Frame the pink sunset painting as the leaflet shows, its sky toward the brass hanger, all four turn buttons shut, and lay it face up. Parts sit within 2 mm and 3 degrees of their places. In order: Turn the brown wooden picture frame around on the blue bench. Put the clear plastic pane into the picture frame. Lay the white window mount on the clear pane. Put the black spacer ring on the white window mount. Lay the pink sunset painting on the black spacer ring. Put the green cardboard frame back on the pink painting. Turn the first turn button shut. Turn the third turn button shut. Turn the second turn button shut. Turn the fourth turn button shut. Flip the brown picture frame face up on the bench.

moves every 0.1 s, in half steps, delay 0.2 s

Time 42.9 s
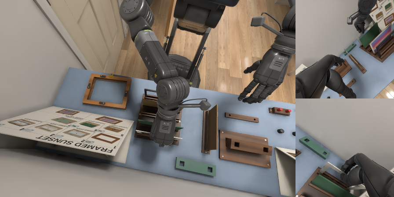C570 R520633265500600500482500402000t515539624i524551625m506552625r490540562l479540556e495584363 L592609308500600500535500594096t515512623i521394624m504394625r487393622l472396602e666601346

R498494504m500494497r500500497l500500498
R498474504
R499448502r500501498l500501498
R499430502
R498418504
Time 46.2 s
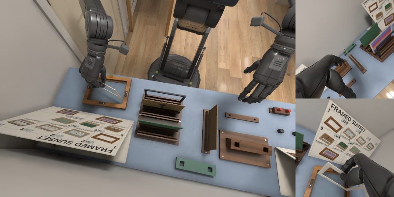C570 R457625317500600500450500413000t515539624i524551625m506552625r490542556l478542551e442585413 L592609308500600500535500594096t515512623i521394624m504394625r487393622l472396602e666602346

hold
R502496501
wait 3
R500506504496506503500
R498512508491510504500
R497516510490510506500
R498516508493508505500
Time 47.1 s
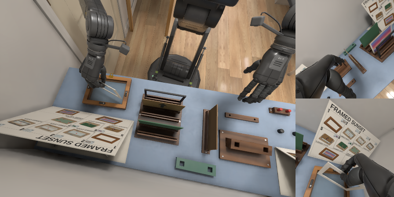C570 R457626317499600499448499414000t515539624i524551625m506552625r490542556l478542551e442585413 L592609308500600500535500594096t515512623i521394624m504394625r487393622l472396602e666602346

R500520504
R500522500
R499514493500494500500
R499506488500488500500
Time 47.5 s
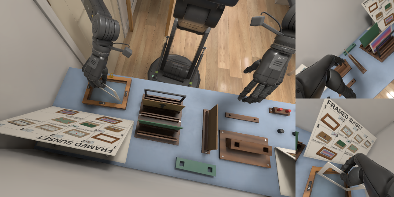C570 R457630319496600494444493418000t515539624i524551625m506552625r490542556l478542551e443588416 L592609308500600500535500594096t515512623i521394624m504394625r487393622l472396602e666602346

R500502482500480500500
R500500478500474500500
R499496475497468501500
R498496477496466500500
